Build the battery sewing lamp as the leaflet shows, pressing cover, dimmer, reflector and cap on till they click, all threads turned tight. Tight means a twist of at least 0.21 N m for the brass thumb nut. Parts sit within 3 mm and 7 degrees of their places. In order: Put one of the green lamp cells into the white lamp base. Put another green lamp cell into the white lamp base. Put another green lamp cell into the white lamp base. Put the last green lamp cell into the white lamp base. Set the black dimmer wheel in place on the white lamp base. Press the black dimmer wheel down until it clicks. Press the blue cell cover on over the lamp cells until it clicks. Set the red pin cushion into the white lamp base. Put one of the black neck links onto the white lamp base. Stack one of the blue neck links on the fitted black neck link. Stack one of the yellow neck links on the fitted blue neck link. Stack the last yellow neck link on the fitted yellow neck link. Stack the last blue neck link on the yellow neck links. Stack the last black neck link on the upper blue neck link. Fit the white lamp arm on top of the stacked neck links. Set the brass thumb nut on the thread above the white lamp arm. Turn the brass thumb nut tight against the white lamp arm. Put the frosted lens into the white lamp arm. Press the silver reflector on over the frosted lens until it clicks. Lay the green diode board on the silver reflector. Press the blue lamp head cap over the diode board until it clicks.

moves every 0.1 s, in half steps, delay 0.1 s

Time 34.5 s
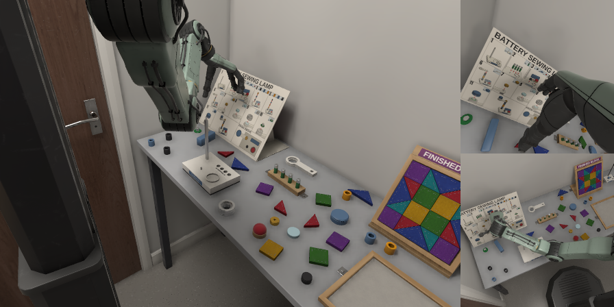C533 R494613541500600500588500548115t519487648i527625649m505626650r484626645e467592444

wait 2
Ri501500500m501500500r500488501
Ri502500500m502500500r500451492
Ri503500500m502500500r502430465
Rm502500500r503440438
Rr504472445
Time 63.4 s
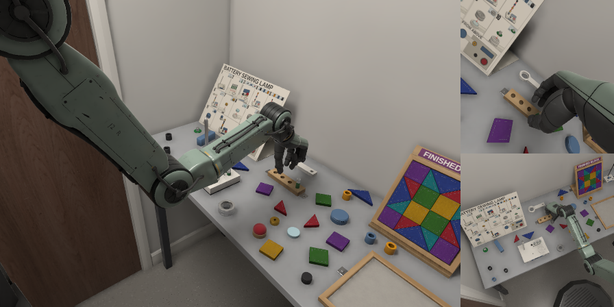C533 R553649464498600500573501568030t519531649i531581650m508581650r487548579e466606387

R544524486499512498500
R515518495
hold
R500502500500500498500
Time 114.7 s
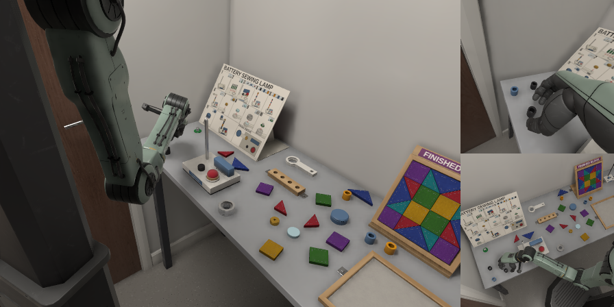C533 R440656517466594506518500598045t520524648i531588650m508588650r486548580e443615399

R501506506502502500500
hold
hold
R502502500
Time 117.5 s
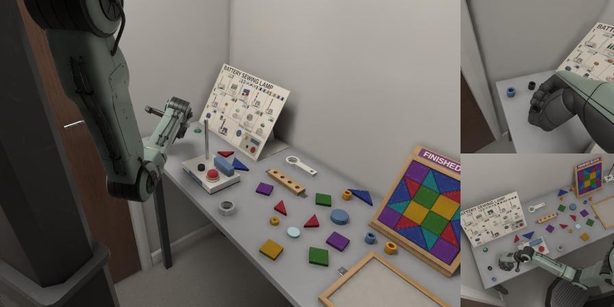C533 R443656518465593508521500598018t520535649i531572650m509572650r486549570e443615399

R561396469498506500500
R563398470498506500500r500502499
R565402468498506500500
R570414463498508501500
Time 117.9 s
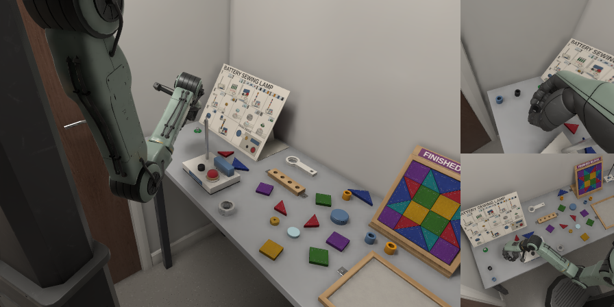C533 R456633511465593511526499596018t520535649i531572650m509572650r486551568e446615400

R577424461498508501500
R580436459498508500500
R580448459498508500500
R563474468498506500500
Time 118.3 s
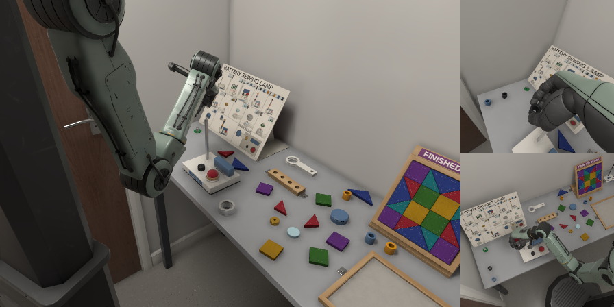C533 R474614502466593513534499594018t520535649i531572650m509572650r486552568e453613405

R544498478498506500500
R523506489
hold
hold
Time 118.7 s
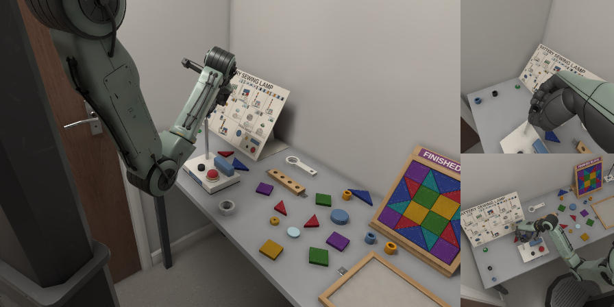C533 R483613498466593513537500593018t520535649i531572650m509572650r486552568e455613405

hold
R500502502499500496500
R499508504498500493500
R497516503
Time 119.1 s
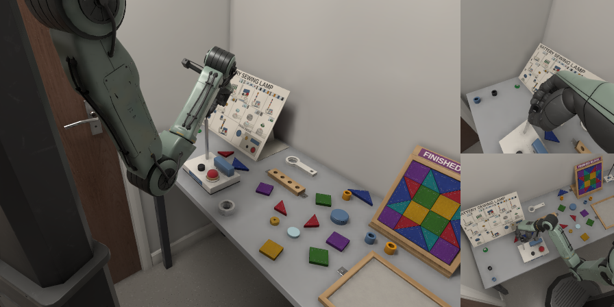C533 R483613498468594513537500593018t520535649i531572650m509572650r486552568e455613405

R500526502
R500532500
R500538498
R500556500
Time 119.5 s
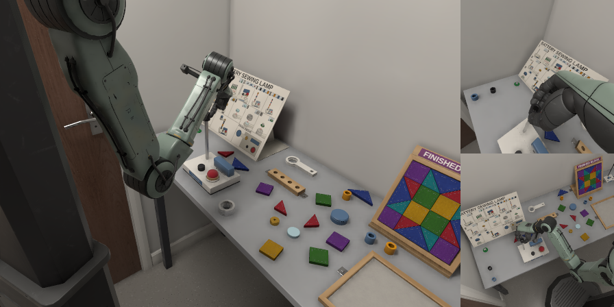C533 R482619498469594512537500593018t520535649i531572650m509572650r486552568e453614403

R500572500
R500582500
R500582500t502517495m499492496
R500582500
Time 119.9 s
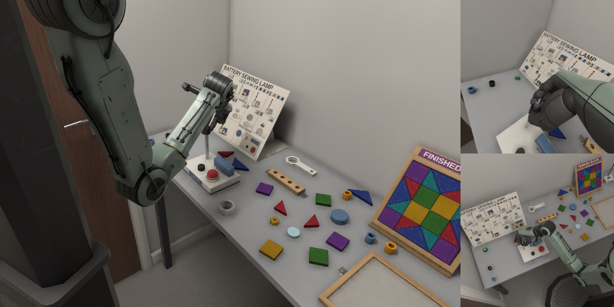C533 R482634498469594512536500593018t520535649i531572650m509572650r486552568e449615397

R498580500
R498576500
R500570500
R500552498
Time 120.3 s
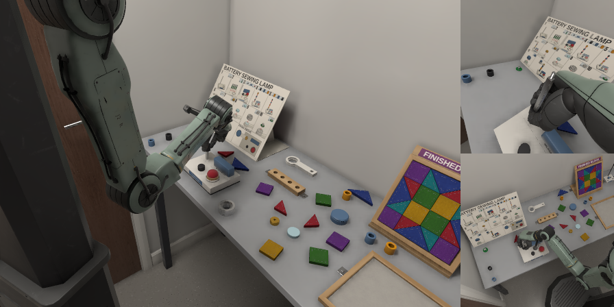C533 R482652498469594512536500593017t521535649i531572650m508571650r486552568e445616392

R500530498
R500512500
hold
hold
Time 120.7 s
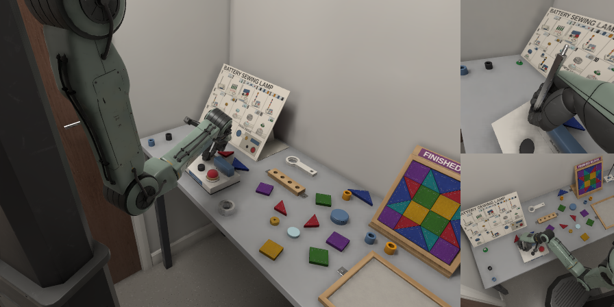C533 R482660498469594512537500593017t521536649i531572650m508572650r486552568e445616391

R500500500t500512497i499494498m500494498
R500502500t500504499i500498499m500498499
Rt500499500i500501500m500501500
R500502500
Ri500501500m500501500
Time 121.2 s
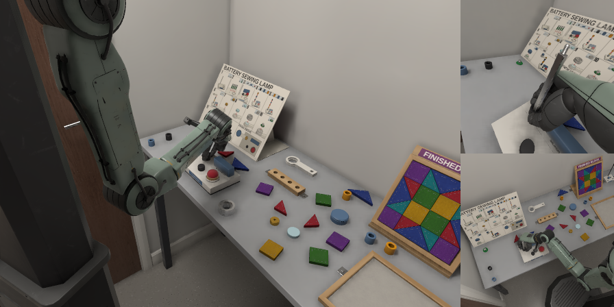C533 R482660498469594512537500593019t520534649i531573650m508572650r486552568e445616391

R500500500t500499500i500501500m500501500
R500496500t500497500i500503500m500503500
R500488500t500493500i499509500m500510500r500498503
R502470499t499492500i500511500m500512500r500499506
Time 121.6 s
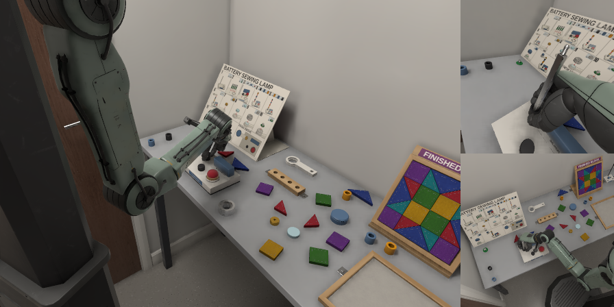C533 R482659498469594512537500593025t520532649i531576650m508575650r486552568e445616391

R509452498t499492500i500510500m500511500r500499506
R532436493t499496500r500499507
R554430497t500499500r500499505
R561450537500498502500r500498505
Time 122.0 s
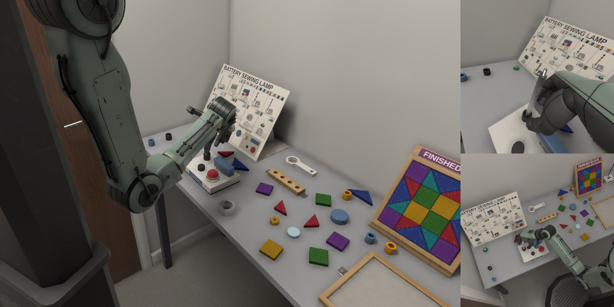C533 R487648497470594512537500593044t520524649i531587650m508587650r486550576e446616393

R558476586500496502500
R538496614500494500500
R510506622500492498500
R462512608500488498500
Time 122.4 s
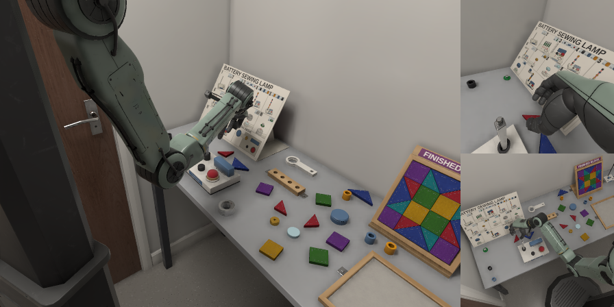C533 R497643516468594511533500594044t520524649i531587650m508588650r486548579e459611410

R421516590502484500500
R397520570502482500500
R388520554502482500500
R384520536502482500500
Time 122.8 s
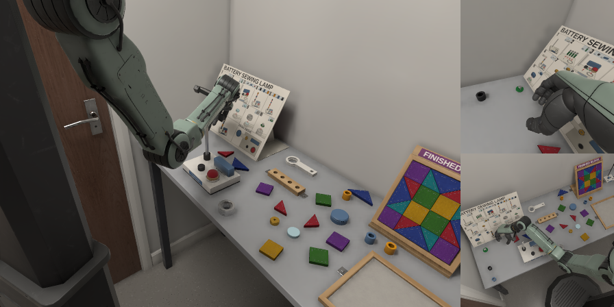C533 R480647535466594506521501598044t520524649i531588650m508588650r486548580e461606424

R384520522502484500500
R384518505501484502500
R386516495501486502500
R389514490501486502500
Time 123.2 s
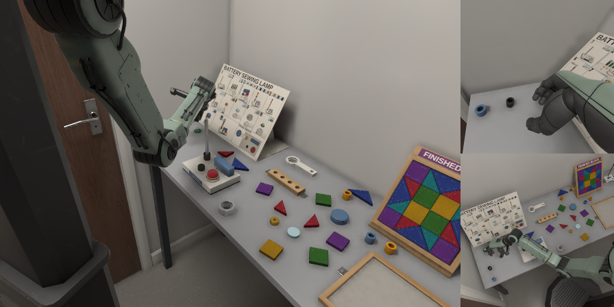C533 R454651539465594502508501600044t520524649i531588650m508588650r486548580e453607425

R392516487501486502500
R394514487501486502500
R398516488500488502500
R422526490500490502500
